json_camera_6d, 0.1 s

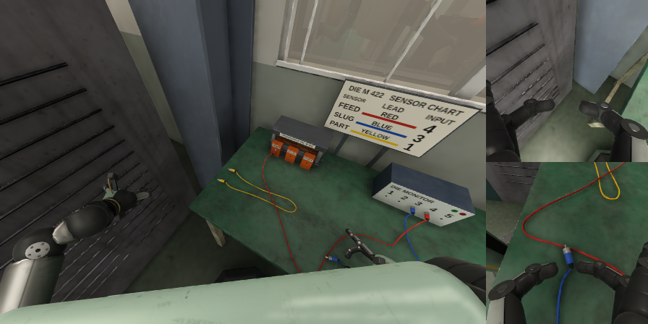R 362 353 574, -63 16 76, 41 -77 50, 22, tips 0 -21 129, 23 103 129, 0 19 131, -23 102 130. L -408 109 624, -13 -15 98, 99 -2 13, 31, tips 0 25 129, 23 -102 129, 0 -24 131, -23 -103 129. Base. Camera 720, 0 -63 -77
{"right": {"position": [0.362, 0.353, 0.574], "rotation": [-0.663, -0.622, -0.416, 0.408, -0.766, 0.496], "gripper": 0.022, "thumb": [0.000, -0.021, 0.129], "index": [0.023, 0.103, 0.129], "middle": [0.000, 0.019, 0.131], "ring": [-0.023, 0.102, 0.130]}, "left": {"position": [-0.408, 0.109, 0.624], "rotation": [0.001, -0.988, -0.155, 0.992, -0.019, 0.127], "gripper": 0.031, "thumb": [0.000, 0.025, 0.129], "index": [0.023, -0.102, 0.129], "middle": [0.000, -0.024, 0.131], "ring": [-0.023, -0.103, 0.129]}, "base": [0.000, 0.000, 0.000]}

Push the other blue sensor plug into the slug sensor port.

{"right": {"position": [0.361, 0.358, 0.580], "rotation": [-0.670, -0.601, -0.436, 0.376, -0.781, 0.499], "gripper": 0.023, "thumb": [0.000, -0.021, 0.129], "index": [0.023, 0.103, 0.129], "middle": [0.000, 0.020, 0.131], "ring": [-0.023, 0.103, 0.129]}, "left": {"position": [-0.408, 0.109, 0.624], "rotation": [0.001, -0.988, -0.155, 0.992, -0.019, 0.127], "gripper": 0.032, "thumb": [0.000, 0.025, 0.129], "index": [0.023, -0.102, 0.129], "middle": [0.000, -0.024, 0.131], "ring": [-0.023, -0.103, 0.129]}, "base": [0.000, 0.000, 0.000]}
